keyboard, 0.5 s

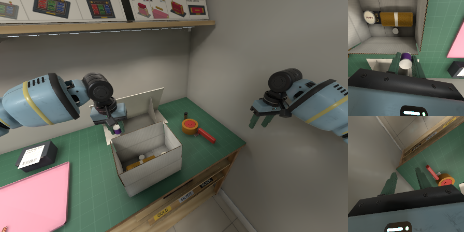R 371 382 418, 0 100 3, -99 0 -13, 50. L -235 380 382, -2 99 12, -96 1 -28, 29. Base. Camera 627, 0 62 78, 100 0 0

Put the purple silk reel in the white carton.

L> d100 f23 w33 q11 x29
